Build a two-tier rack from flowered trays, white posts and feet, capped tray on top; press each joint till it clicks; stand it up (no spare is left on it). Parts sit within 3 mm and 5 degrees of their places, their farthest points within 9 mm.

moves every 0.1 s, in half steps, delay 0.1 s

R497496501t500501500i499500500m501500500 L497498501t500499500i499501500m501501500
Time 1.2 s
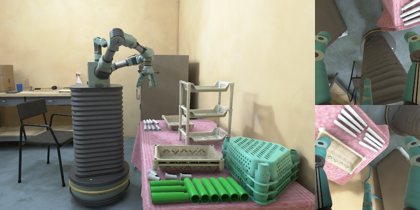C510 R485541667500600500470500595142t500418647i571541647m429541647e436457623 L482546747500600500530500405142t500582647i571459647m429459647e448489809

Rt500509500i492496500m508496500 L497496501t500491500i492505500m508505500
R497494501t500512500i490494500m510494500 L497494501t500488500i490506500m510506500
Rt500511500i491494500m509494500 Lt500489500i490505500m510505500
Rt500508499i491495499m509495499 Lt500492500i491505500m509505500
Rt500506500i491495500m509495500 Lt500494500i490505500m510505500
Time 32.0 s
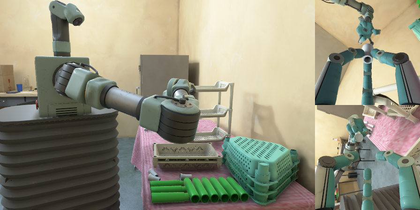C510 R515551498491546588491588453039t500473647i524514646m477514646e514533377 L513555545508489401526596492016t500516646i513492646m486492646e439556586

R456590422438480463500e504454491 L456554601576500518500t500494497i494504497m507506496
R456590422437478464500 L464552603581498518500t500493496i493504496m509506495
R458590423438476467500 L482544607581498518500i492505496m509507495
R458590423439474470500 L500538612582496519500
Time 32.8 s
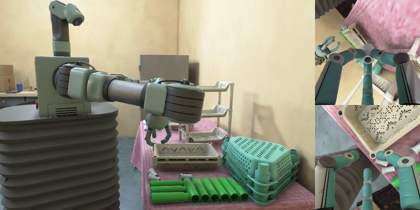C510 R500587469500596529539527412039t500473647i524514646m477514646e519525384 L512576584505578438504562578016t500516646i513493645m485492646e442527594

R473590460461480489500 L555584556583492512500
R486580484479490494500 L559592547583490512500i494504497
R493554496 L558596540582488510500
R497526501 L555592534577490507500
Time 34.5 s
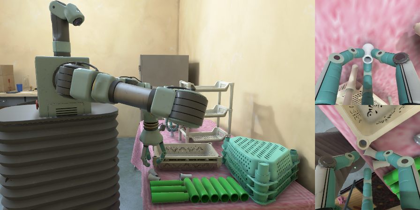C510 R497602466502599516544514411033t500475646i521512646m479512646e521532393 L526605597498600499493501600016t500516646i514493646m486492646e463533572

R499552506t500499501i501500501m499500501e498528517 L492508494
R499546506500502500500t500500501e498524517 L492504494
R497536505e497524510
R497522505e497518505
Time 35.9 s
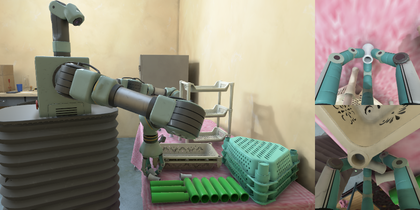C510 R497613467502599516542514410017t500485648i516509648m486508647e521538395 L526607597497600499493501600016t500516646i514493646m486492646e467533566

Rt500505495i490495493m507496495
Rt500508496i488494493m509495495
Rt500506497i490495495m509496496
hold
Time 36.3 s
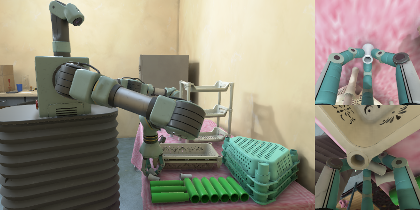C510 R497614467502599516542514410015t500486645i515507646m486507645e521539395 L526607597496600499493501600016t500516646i514493646m486492646e467533566

Rt500505498
Ri490497496
R498488499 Lt500497499i498501499m503503499
R497468496500500500500 L493498496t500501500i499500500m501500500e504502491
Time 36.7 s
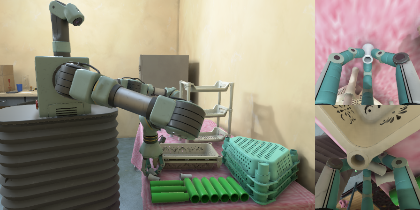C510 R497614467502599516542514410015t500486645i515508646m486507645e521538395 L526607597496600499493501600016t500516646i514493646m486492646e467533566

R497444496 Lt500502500i501499500m499499500e506502487
R496430494m510496495 L491498496t500503500i503499500m498499500
R497422496500498500500 Lt500504500i504498500m496498500
R496422498501496498500 Lt500506500i507496500m494497500
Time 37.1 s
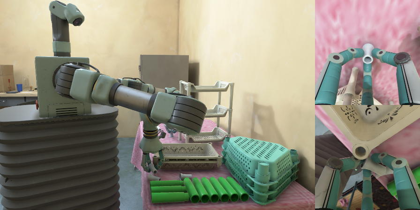C510 R497605466502599516542514410015t500486645i515508646m486507645e522532393 L526607597497600499493501600020t500519646i515492646m484491646e468534564

R497430510503480495500 L492486498t500506500m494497500e488498519
R501444525508458488500 L492470498
R503460539512440484500 L486448493496498500500m498498500
R503470548514432480500 L473432482491494500500i501499501
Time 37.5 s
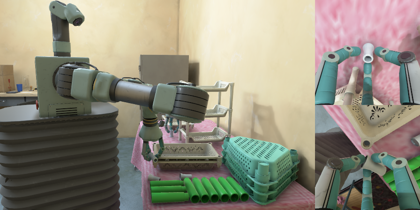C510 R497593470503598520560514421015t500486645i515508646m486507645e523525395 L526604597496600498493501600034t500525646i522488646m478488646e464532571

R502474550515430479500 L457420470483488503500
R502476550514430476500 L442410455477484506500
R504476551514430471500 L433400446471480508500
R504476551515430470500 L427396441468478511500
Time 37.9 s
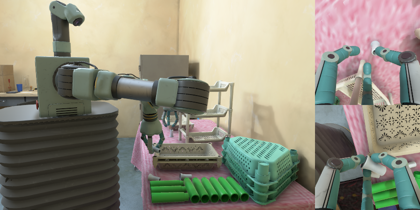C510 R498590478506596529585511449015t500486645i515508646m486507645e525522399 L520592592495599489486510598035t500526646i522487647m478487646e452526587

R505476552514428467500 L429400436468478511500
R505476552512430466500e509470527 L435412425469478513500
R505476552512430463500e509466531 L443426409468480515500
R504476551512432462500 L452446391468480515500
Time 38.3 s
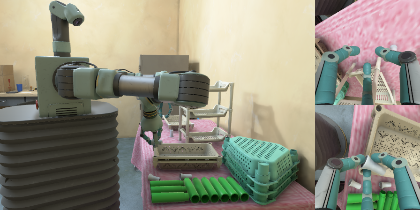C510 R499586487509591540599495489015t500486645i515508646m486507645e526517404 L508576581492595471472525592035t500526646i522487647m478487646e442521595

R504476551511432461500 L461458380468480515500
R505476549512434459500 L472462377469480518500
R504474551511434456500 L485456378469480518500
R505476549509436455500 L503448381469480518500
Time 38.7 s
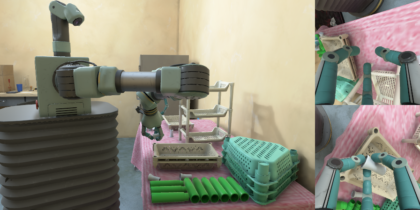C510 R501582496512586550592471527015t500486645i515508646m486507645e527512409 L502568561488588453458538582035t500526646i522487647m478487646e440526596

R504476551508436453500 L518440384471482519500
R504476551509438451500 L528436389470482521500
R504476551510440449500i490497495m511497495 L528448395472484520500
R504476551508442448500 L516478405479488514500
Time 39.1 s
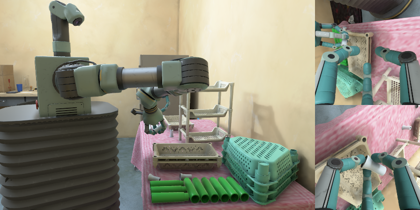C510 R502578507515578561560444557015t500486645i515508646m486507645e528507415 L506557539484575436443546568035t500526646i522487647m478487646e448529590

R503478544505450453500 L502512416
R501484530504468469500 L492540427
L488544443
L489530463
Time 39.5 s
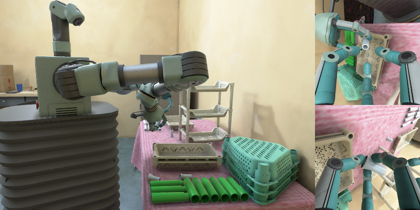C510 R503575513517573566533433566015t500487645i515508646m486508645e528504420 L506560527483571432440547564035t500526646i522487647m478487646e450537585

hold
R498498499500500500500 L496502496
hold
Rt499504499i490498496m511495495
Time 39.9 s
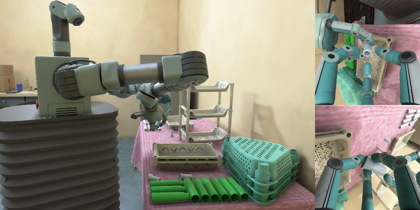C510 R503575513517573566532432566015t500487645i515508646m486508645e528504420 L505563523483571432440547564035t500526646i522487647m478487646e450539585

hold
hold
Rm512496494
R496498498
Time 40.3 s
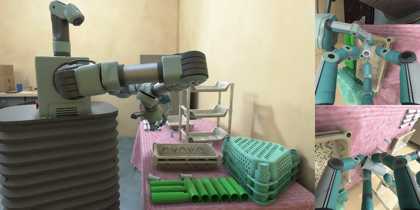C510 R503575513517573566532432566015t500487646i515508646m486508645e528504420 L505563524483571432440547564035t500526646i522487647m478487646e450539585

hold
Rt499504498m511496495
Rt499504498
Rt499504498
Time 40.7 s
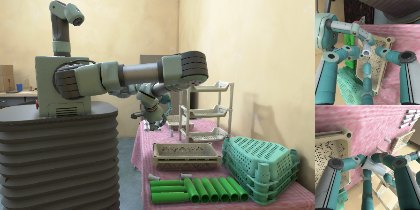C510 R503575513517573566532432566015t500487645i515508646m486508645e528504420 L505563524483571432440547564035t500526646i522487647m478487646e450539585

hold
L499498497
Rt499503498 L503502490506506505500
Rt499503498m512496494 L507506481512514513500
L503516472513516513500
